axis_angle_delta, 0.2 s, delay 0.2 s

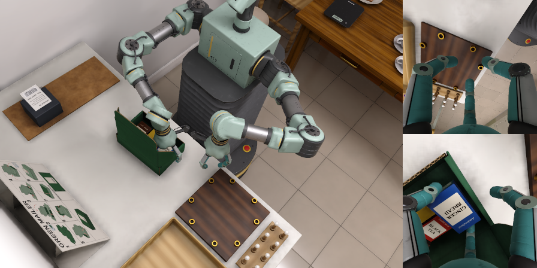R 504 101 70, -2 25 -97, 84 53 12, 91, tips 0 -58 146, 39 23 146, -48 30 147. L 454 271 189, 8 3 -100, -62 -78 -7, 47, tips 0 31 146, 27 -16 147, -27 -16 147. Base. Camera 1044 561 1489, -43 -26 -86, -68 73 11

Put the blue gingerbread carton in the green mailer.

right position: 0.0 -0.1 -3.6; rotation: 0.08 -0.98 0.16 0.1; gripper: 8.9; thumb: 0.0 0.1 0.0; index: 0.0 0.0 0.0; middle: 0.1 0.0 0.0
left position: 0.0 0.0 0.0; gripper: 4.7; thumb: 0.0 0.0 0.0; index: 0.0 0.0 -0.1; middle: 0.0 0.0 0.0
base: 0.0 0.0 0.0
